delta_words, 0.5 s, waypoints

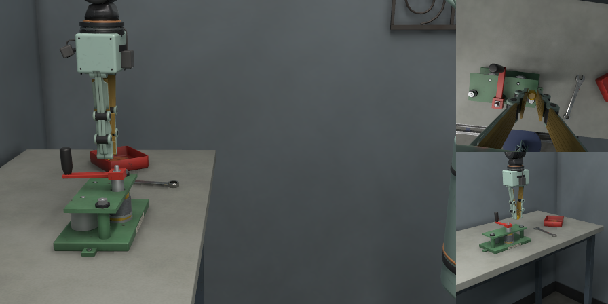R -262 293 1201, -2 100 1, 4 -1 100, 24. Base. Camera 440, 0 25 97, 100 0 0

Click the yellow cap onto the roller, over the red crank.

R right 36 up 31 near 93 tipnear 1 close 11 B500500500
